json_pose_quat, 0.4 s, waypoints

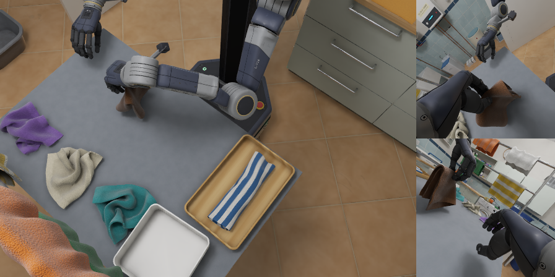R 430 -259 81, 50 30 -82, 75 32 58, 41, tips 15 19 124, 21 75 125, 4 75 125, -12 75 122, -27 77 110. L 473 -36 155, -1 -3 -100, 0 100 -3, 3, tips 17 -39 124, 20 -58 126, 4 -56 125, -13 -50 121, -28 -52 109. Base. Camera 766 494 1099, -30 -23 -93, -61 79 0
{"right": {"position": [0.430, -0.259, 0.081], "rotation": [0.135, 0.513, 0.803, 0.272], "gripper": 0.041, "thumb": [0.015, 0.019, 0.124], "index": [0.021, 0.075, 0.125], "middle": [0.004, 0.075, 0.125], "ring": [-0.012, 0.075, 0.122], "little": [-0.027, 0.077, 0.110]}, "left": {"position": [0.473, -0.036, 0.155], "rotation": [0.005, 0.001, -1.000, 0.014], "gripper": 0.003, "thumb": [0.017, -0.039, 0.124], "index": [0.020, -0.058, 0.126], "middle": [0.004, -0.056, 0.125], "ring": [-0.013, -0.050, 0.121], "little": [-0.028, -0.052, 0.109]}, "base": [0.000, 0.000, 0.000]}

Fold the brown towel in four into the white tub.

{"right": {"ring": [-0.013, 0.074, 0.121]}, "left": {"position": [0.497, -0.008, 0.183], "rotation": [-0.002, 0.066, -0.997, 0.032], "gripper": 0.000, "thumb": [0.020, -0.072, 0.107], "index": [0.020, -0.037, 0.117], "middle": [0.004, -0.046, 0.120]}}
